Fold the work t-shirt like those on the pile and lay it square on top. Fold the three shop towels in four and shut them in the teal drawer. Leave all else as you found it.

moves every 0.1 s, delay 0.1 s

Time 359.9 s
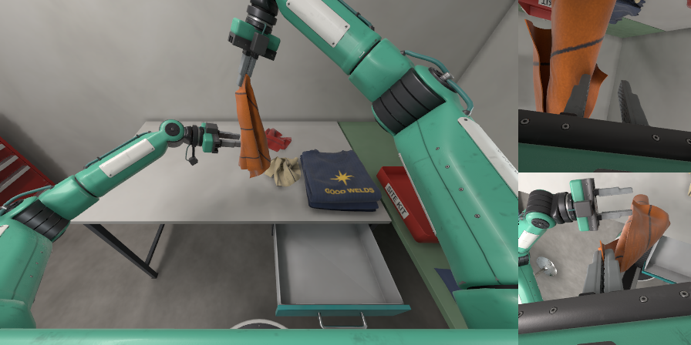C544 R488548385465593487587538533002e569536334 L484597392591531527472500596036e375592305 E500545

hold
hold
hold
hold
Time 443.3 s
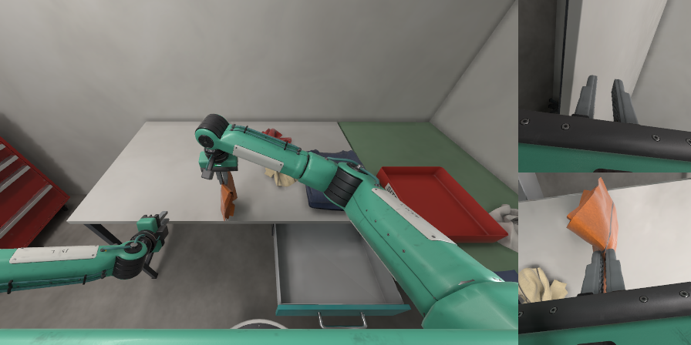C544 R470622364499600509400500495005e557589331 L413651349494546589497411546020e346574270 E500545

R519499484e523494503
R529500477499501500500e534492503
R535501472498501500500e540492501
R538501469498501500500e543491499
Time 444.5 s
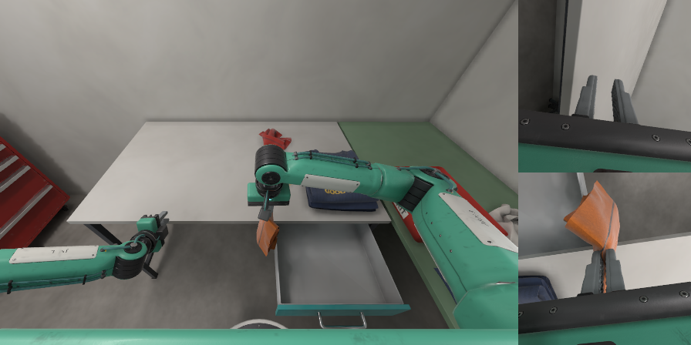C544 R508627333499600504400500498005e600587325 L412651349495546589497411546020e345574270 E500545

R531527477e532512478
R530531479
R527532480498500500500
R522527484
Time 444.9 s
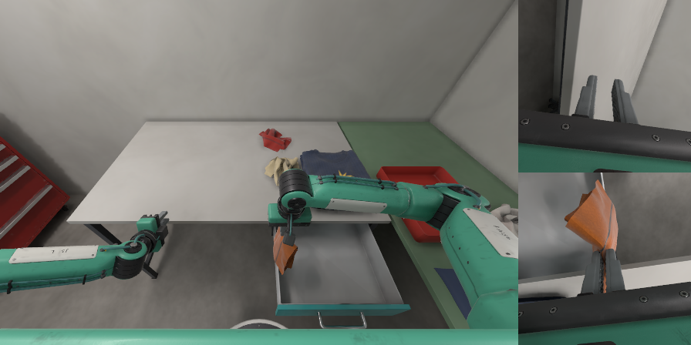C544 R522639324499600502400499499005e614592315 L412651349495546589497411546020e345574270 E500545

R516520488
R509510494
R503503498
R501500500500501500500
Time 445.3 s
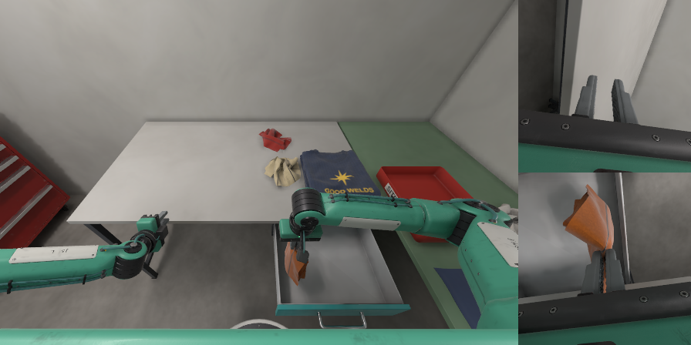C544 R529648319499600500400499499005e621596308 L412651349494546589497411546020e345574270 E500545

R500499499
hold
hold
hold
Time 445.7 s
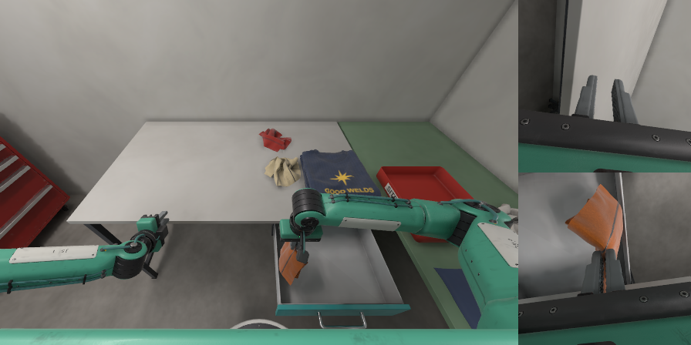C544 R529648319499600500400499500005e621596308 L412651349494546589497411546020e345574270 E500545

hold
hold
hold
hold
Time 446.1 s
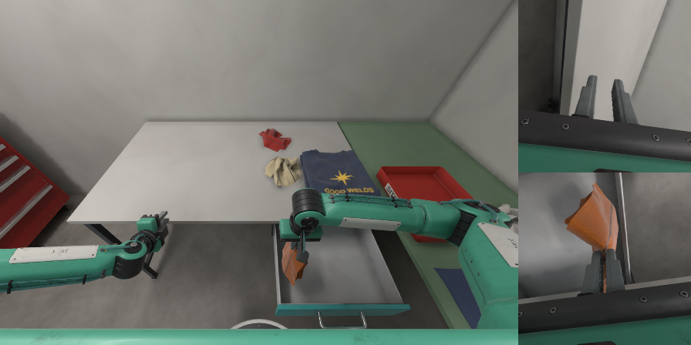C544 R529648319499600500400499500005e621596308 L412651349494546589497411546020e345574270 E500545

hold
hold
hold
hold
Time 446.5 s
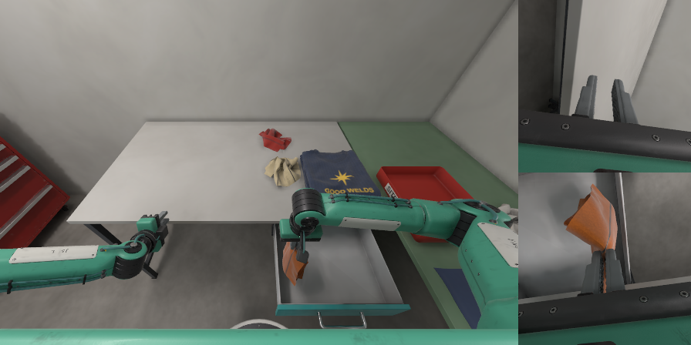C544 R529648319499600500400499500005e621596308 L412651349494546589497411546020e345574270 E500545

hold
hold
hold
hold
